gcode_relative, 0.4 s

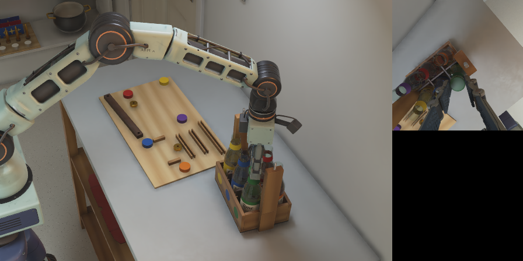R 633 -171 214, 1 0 -100, -49 -87 0, 32. Base. Camera 35 -1055 1309, 32 66 -68, 91 -41 3

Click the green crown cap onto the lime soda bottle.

G91 G1 X0.2 Y0.0 Z0.0 A0.0 B0.0 C0.0 S47.5
